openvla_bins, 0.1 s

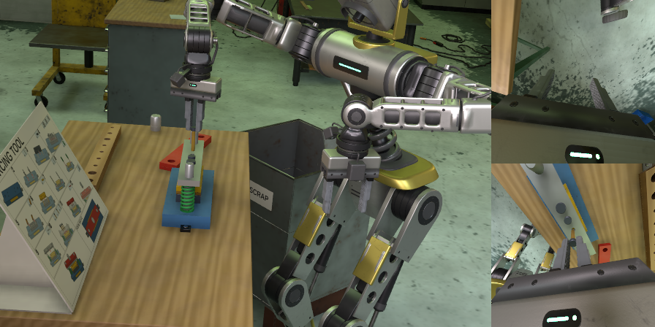R -123 -91 1865, -7 92 38, -97 -16 20, 13. L 206 89 1627, -8 92 38, 97 -1 23, 68. Base. Camera 833, 7 -92 -38

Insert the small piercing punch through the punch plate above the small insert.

128 129 128 128 128 128 17 128 128 128 128 128 128 158 128 128 128
